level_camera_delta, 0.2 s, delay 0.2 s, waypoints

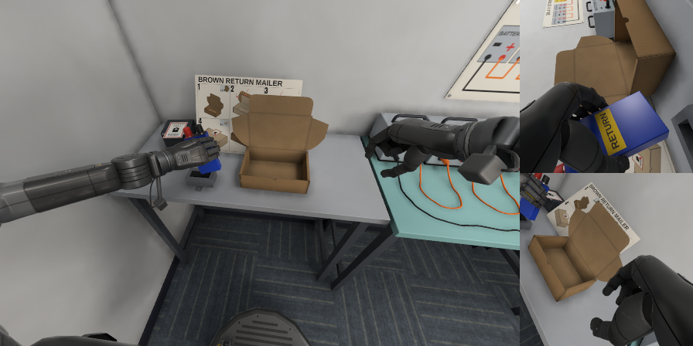R 250 288 300, -13 96 24, -45 -28 85, 20, tips 15 22 124, 15 72 125, 6 44 74, -10 40 66, -21 39 60. L -183 419 478, 2 51 86, -98 17 -8, 64, tips 18 -7 125, 21 -87 125, 4 -86 125, -13 -86 122, -27 -88 109. Base. Camera 562, 0 73 68, 100 0 0

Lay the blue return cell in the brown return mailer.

R500500500500500500500t500499500i500501500m500500499r500500500l500500499 L537481494477481482485t494469495i500516499m500508499r500504500l501501500 B500500500
